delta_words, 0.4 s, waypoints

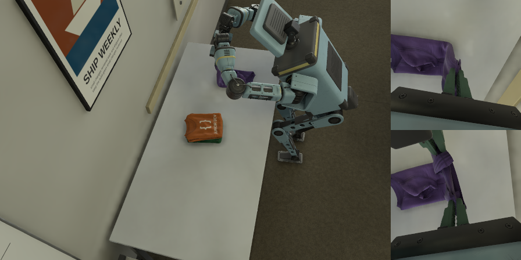R 12 1452 1563, -22 95 -20, -95 -17 25, 5. L -9 1452 1448, -16 98 9, -95 -18 26, 6. Base. Camera 1638, -9 83 55, 99 10 0

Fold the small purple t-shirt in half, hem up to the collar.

R right 44 down 17 near 13 tipleft 1 open 1 L right 44 down 18 near 13 tipleft 1 open 1 B500500500
